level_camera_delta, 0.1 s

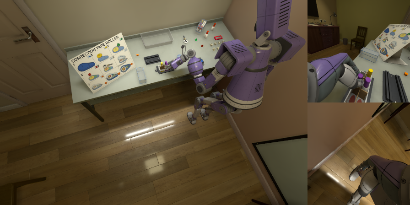R 920 1507 726, -33 86 40, 27 49 -83, 96, tips 15 -12 123, 21 106 124, 4 106 125, -13 107 122. L 173 1038 780, -56 75 35, 53 0 85, 4, tips 15 -33 125, 16 -61 126, 6 -44 68, -10 -42 61. Base. Camera 1917, 5 93 37, 100 -5 0

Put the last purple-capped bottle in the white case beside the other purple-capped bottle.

R500500500t500500500m500500500r500500500 L500501500500500500497t500499500i500501500m500500500r500500500 B500500500
